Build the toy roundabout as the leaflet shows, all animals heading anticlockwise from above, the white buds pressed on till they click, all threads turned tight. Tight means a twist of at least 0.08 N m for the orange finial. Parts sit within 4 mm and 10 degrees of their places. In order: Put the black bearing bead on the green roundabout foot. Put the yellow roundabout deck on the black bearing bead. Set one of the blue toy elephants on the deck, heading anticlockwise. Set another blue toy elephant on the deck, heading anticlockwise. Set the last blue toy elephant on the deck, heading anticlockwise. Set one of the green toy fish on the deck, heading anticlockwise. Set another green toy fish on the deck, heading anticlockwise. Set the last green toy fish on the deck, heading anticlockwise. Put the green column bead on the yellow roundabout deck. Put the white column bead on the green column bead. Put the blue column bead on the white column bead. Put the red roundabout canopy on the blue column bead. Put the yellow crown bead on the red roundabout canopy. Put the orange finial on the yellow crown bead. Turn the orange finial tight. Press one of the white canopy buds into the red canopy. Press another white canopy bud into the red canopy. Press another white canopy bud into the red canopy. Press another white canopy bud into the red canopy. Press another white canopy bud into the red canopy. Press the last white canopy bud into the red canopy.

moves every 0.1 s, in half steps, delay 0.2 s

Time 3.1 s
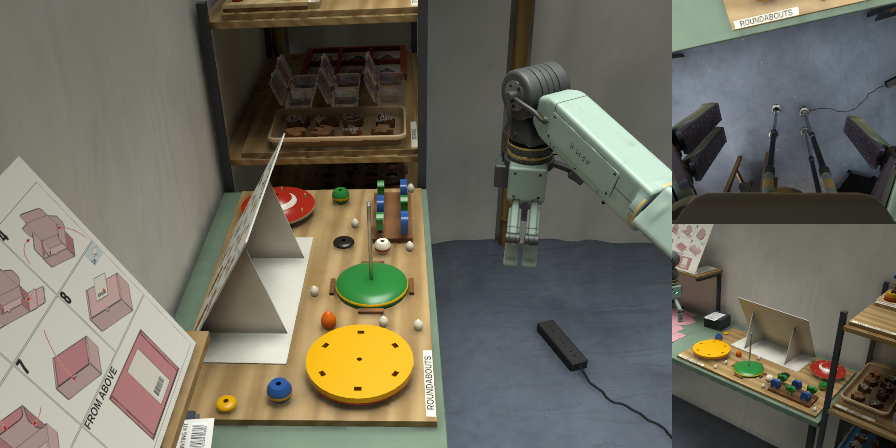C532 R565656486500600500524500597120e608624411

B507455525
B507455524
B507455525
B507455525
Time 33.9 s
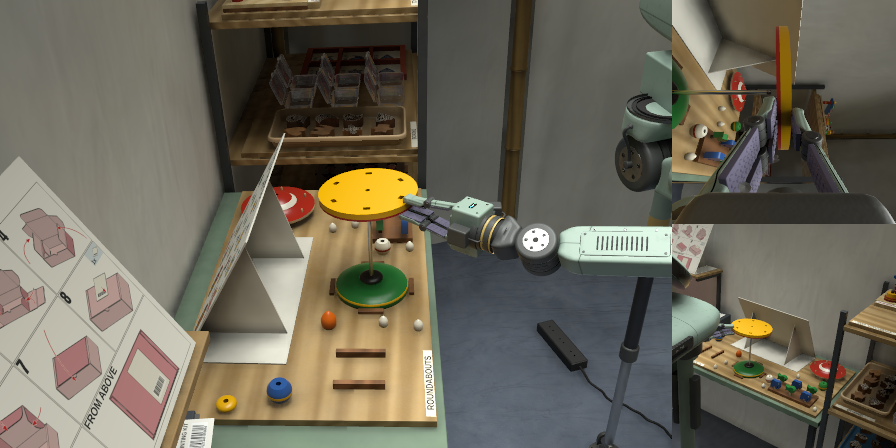C532 R527668535423500563500400500015e660652470

R500512500501500503500
R500512500
R500512500
R500508500
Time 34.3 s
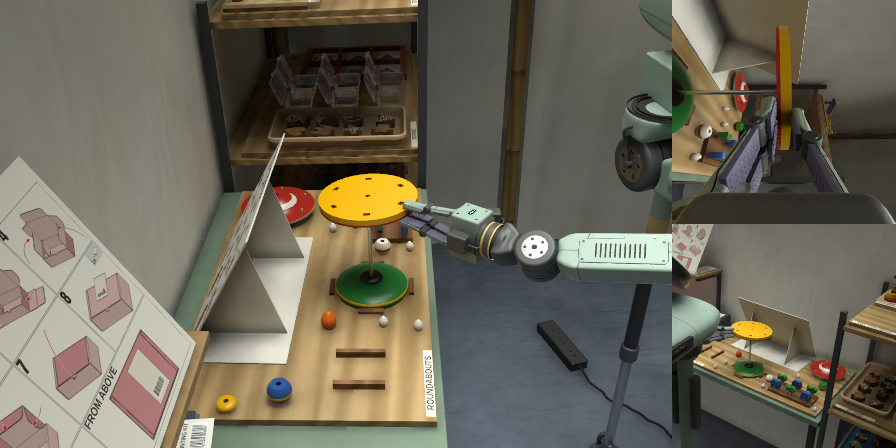C532 R527671535423500563500400500015e660654469

hold
hold
hold
R500496500
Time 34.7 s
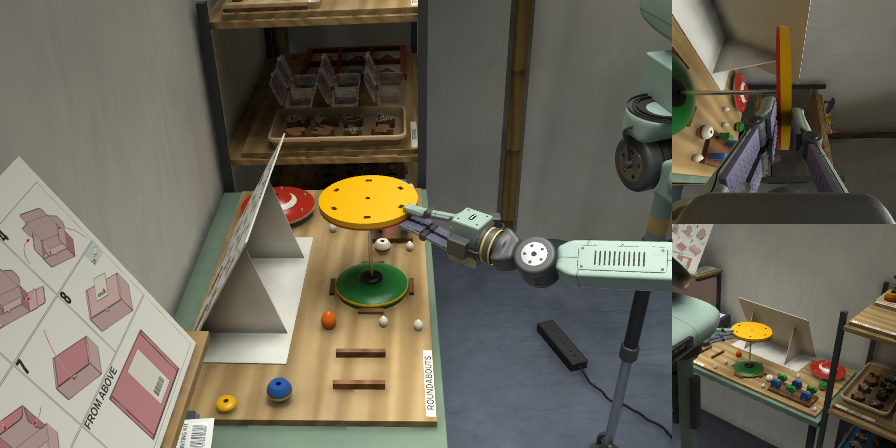C532 R528673535423498563502400499015e660657469

R500490500500500500500
hold
hold
R502500501
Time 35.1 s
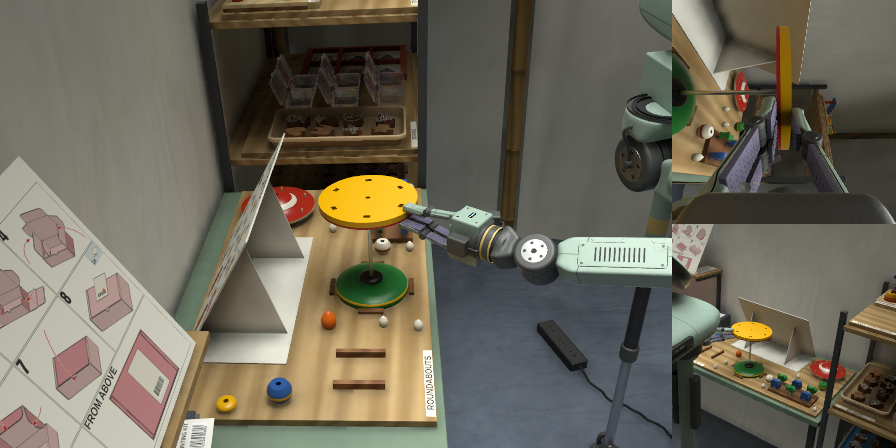C532 R527672535423500563501400500015e660655469

R502504501
R500508500
R500508500
R500504500
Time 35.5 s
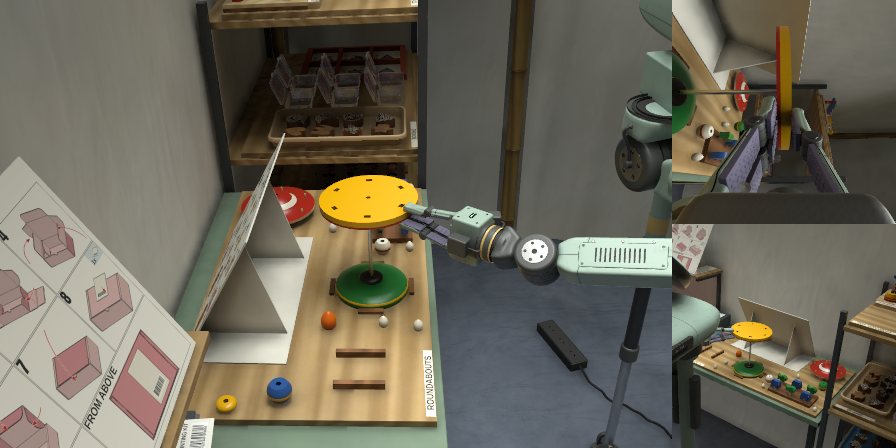C532 R528673535423499563501400500014e660656469

hold
hold
R500516500
R500532500
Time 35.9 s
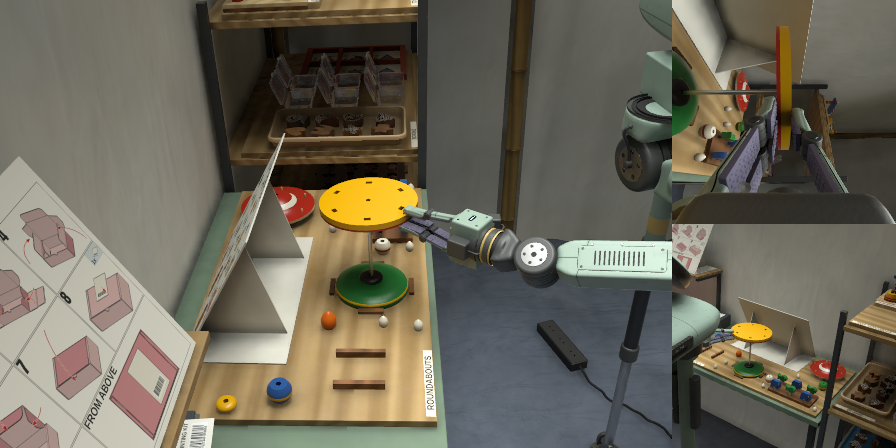C532 R528674535423499563501400500014e660657469

R500544500
R500546500
R500548500
R500548500
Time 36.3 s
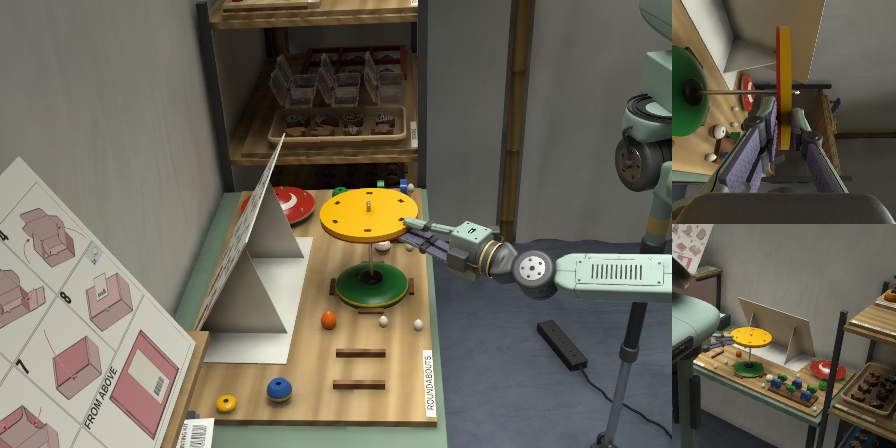C532 R528681535423499563501400500014e659661469

R500548500
R502550501
R502548501
R500548500
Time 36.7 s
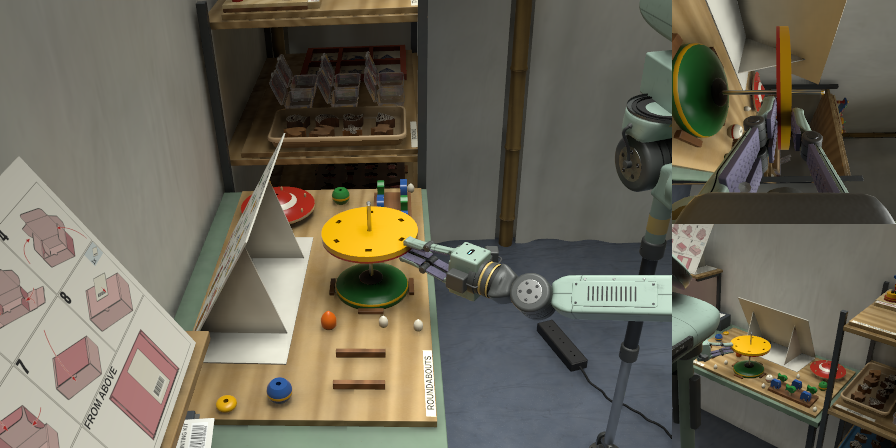C532 R528692535423499564501400500014e658669469

R500548500
R500548500
R500548500500500500500
R500546500
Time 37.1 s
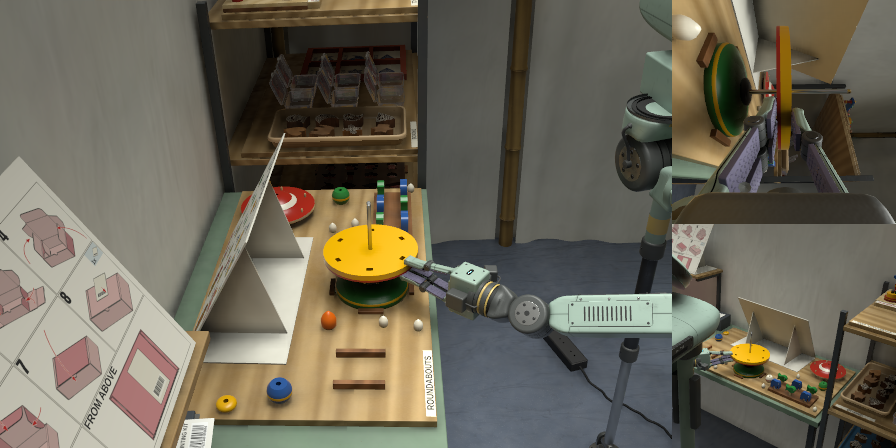C532 R528703535423499563501400500014e658676470

R500536500500500500500
R500524500
R500512500
R500502500500500500500
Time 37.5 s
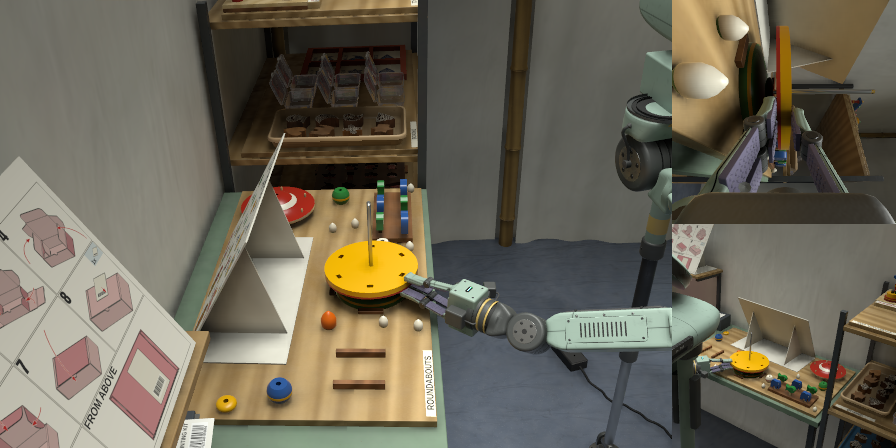C532 R528712535423500564501400500014e656681471

hold
hold
R500500500500500500515
hold
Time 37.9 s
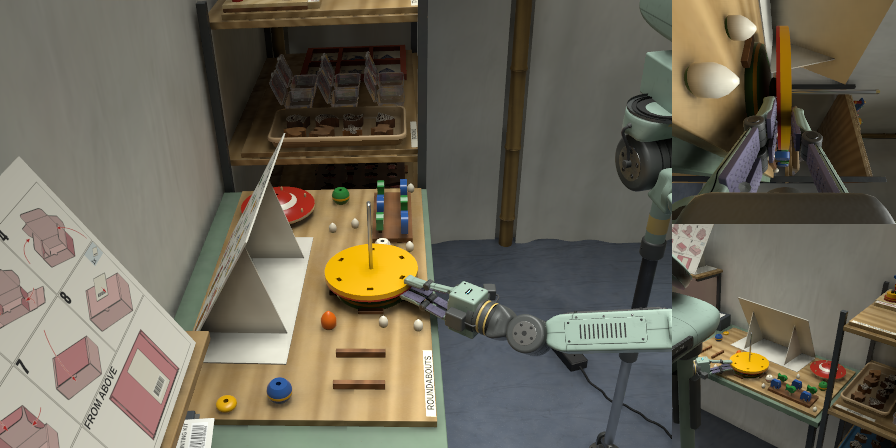C532 R528713535423501564500400501014e656681471

hold
hold
hold
hold
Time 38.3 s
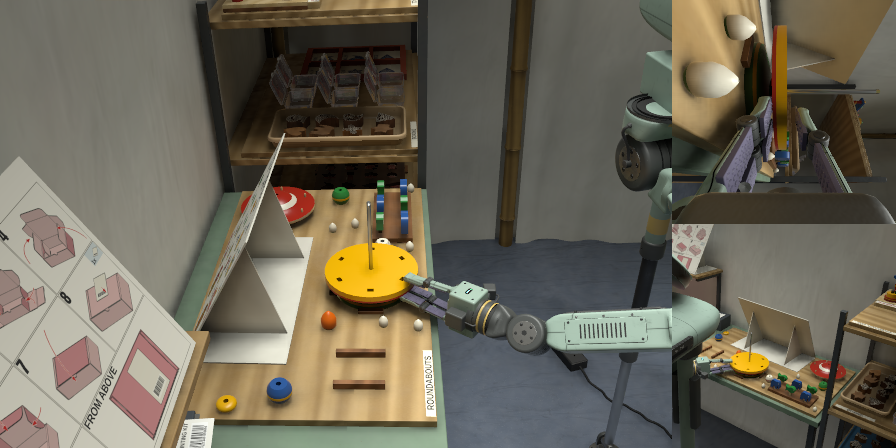C532 R528713535423501564500400501029e656681471

R501500498
R512500490e517500502
R523496480
R530478475
R529460474
